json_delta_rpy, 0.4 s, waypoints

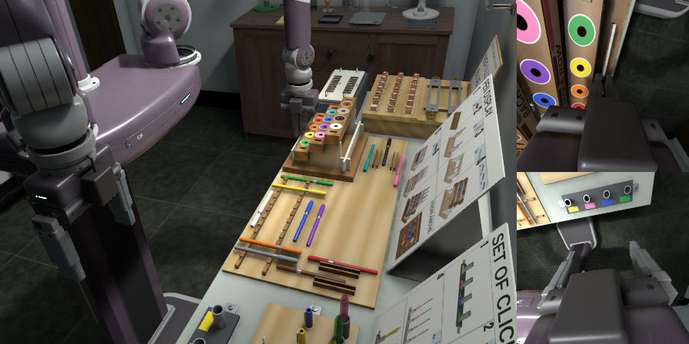R 251 -341 1095, 0 0 -100, 0 -100 0, 94. L 307 387 868, 1 0 -100, -100 1 -1, 8. Base. Camera 612 -634 1459, -33 76 -56, 93 35 -8

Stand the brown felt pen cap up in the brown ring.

{"right": {"position": {"x": -0.6, "y": -0.7, "z": 0.1}, "rotation": {"roll": 0.0, "pitch": -0.1, "yaw": 0.0}}, "left": {"position": {"x": -37.5, "y": -70.0, "z": 75.9}, "rotation": {"roll": 0.9, "pitch": -0.2, "yaw": -9.1}, "grip": 0.17}, "base": {"forward": 0.0, "left": -0.1, "turn_left": 0.0}}
